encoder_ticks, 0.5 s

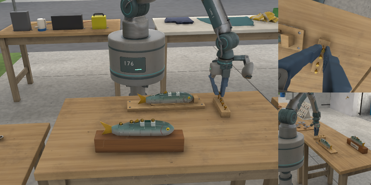R joints -51 55 92 0 33 42, 405 460 58, 0 -1 -100, -15 99 0, 10. Torso joints 314. Base. Camera 1603 261 631, -89 -14 -44, -14 99 -2
1470,2672,3098,2048,2424,2530,10,314,0,0,2048

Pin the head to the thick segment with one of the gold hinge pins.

1469,2635,3108,2048,2452,2531,8,314,0,0,2048
